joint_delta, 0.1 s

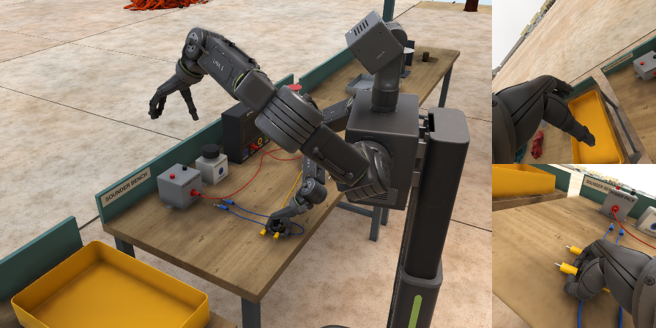R joints 53 38 -115 123 -10 -69 132, 341 -36 0, 4 41 -91, 99 -10 0, 5, tips 14 25 90, 15 50 91, 5 37 62, -8 34 55, -18 33 49. L joints -29 138 56 93 108 -72 43, 528 212 535, 0 0 -100, -100 0 0, 81, tips 13 10 103, 18 -89 104, 3 -90 105, -11 -90 102, -24 -88 86. Torso joints 795. Base. Camera 44 1099 973, 28 -81 -50, -95 -31 -3

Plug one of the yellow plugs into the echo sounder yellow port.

R500500500500500500500495t501508496i502493496m500500497r500500497l501499498 B500500500
